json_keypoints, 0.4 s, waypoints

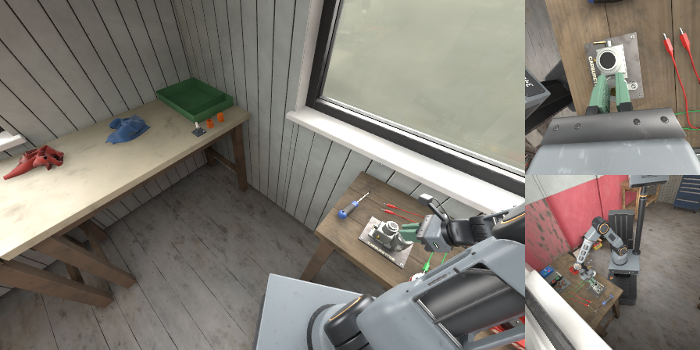R 367 -203 900, 29 46 -84, 85 -53 0, 13. Base. Head 12 49. Camera 16 182 1476, 64 14 -75, 21 -98 0
{"arm": {"points": [332.3, -258.8, 1000.5, 353.1, -194.7, 899.9, 380.9, -211.9, 900.0]}, "base": [0.0, 0.0, 0.000], "head": [0.209, 0.855]}

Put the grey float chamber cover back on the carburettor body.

{"arm": {"points": [334.0, -259.7, 1000.4, 335.9, -184.9, 899.8, 398.7, -221.7, 899.9]}, "base": [0.1, 0.0, 0.000]}
